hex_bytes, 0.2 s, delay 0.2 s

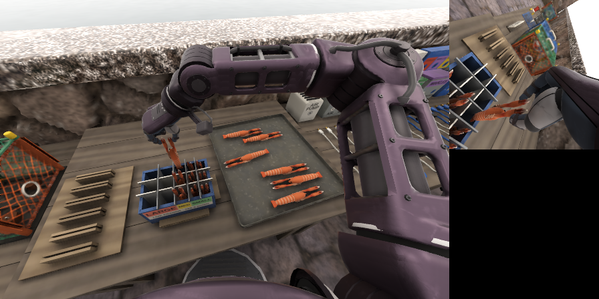R -149 276 264, -10 96 27, -97 -3 -25, 13, tips 12 21 105, 13 57 106, 5 36 57, -9 34 51, -18 34 46. Base. Head -1 50. Camera 522, 0 77 64, 100 0 0

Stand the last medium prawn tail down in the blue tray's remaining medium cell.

86F7F7991803860803FFF800800800800800800800800800800800800800800800800800800800800
